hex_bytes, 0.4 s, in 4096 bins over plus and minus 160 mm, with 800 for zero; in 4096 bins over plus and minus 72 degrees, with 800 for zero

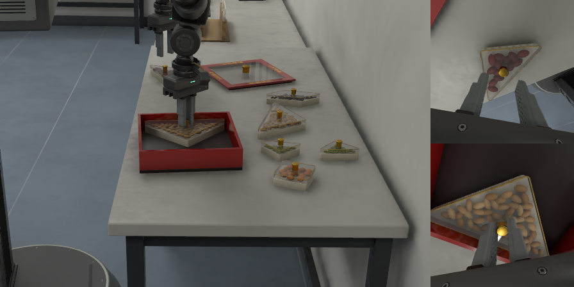R -61 638 1607, 0 100 0, -71 0 -70, 15. L -143 599 2083, 0 100 0, -61 0 -79, 38. Base. Camera 691, 1 40 92, 100 -2 0

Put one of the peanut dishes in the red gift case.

8037FC807800800800A7C800800800800800800A6C800800800
